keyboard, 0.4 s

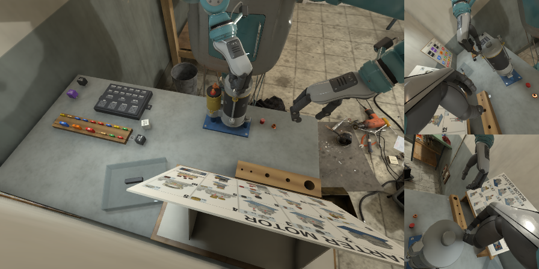R 82 415 404, 0 100 -1, 44 -1 -90, 2, tips 14 35 124, 16 61 126, 7 44 65. L 251 406 297, 0 100 0, 100 0 -2, 36, tips 15 -21 124, 24 -72 125, 6 -72 125. Base. Camera 668, -3 85 52, 100 4 0

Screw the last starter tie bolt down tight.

R> d1 q35 z7 thumb 0 -4 0 index -1 4 0 middle 0 0 2
